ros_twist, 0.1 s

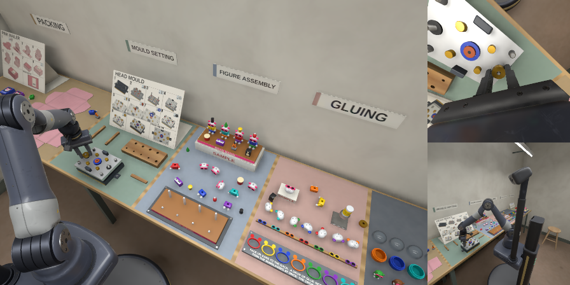R 435 312 871, 0 0 -100, -78 62 0, 28. Base. Camera 48 -525 1736, 61 29 -74, 43 -90 0

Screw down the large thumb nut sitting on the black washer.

twist: {linear: {x: 0.000, y: 0.000, z: 0.000}, angular: {x: 0.00, y: 0.00, z: 0.00}}
gripper: {position: 0.000}
cmd_vel: {linear: {x: 0.000, y: 0.000}, angular: {z: 0.00}}
